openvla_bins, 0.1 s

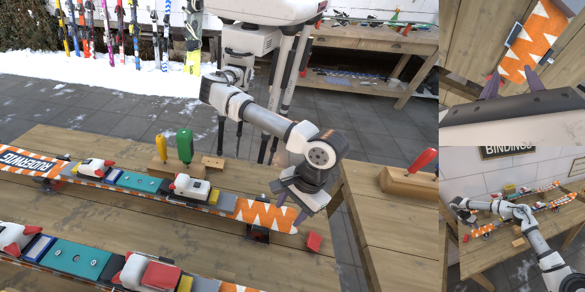R 184 177 538, -11 76 64, -53 -59 61, 52. Base. Camera 604, 3 -74 -67

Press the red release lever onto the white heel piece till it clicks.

144 134 128 131 118 115 120 128 128 128
